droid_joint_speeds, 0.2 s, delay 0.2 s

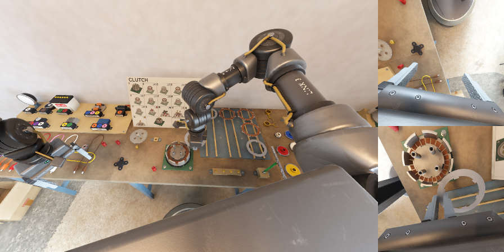R joints 99 17 -113 124 -69 -4 -56, 406 -128 110, 0 0 -100, 94 -33 0, 13. L joints 122 52 -127 135 -70 7 -150, 387 343 192, 0 0 -100, -68 74 1, 110. Torso joints 755. Base. Head -15 51. Camera 124 -20 641, 60 -16 -78, -26 -96 0

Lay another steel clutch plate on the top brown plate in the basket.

[-0.06, -0.49, 0.13, -0.24, -0.06, 0.05, 0.44, 0.94, 0.01, 0.00, 0.00, 0.00, 0.00, 0.01, 0.00, 0.00, -0.002, 0.000, 0.000, 0.00, 0.00, 0.00]
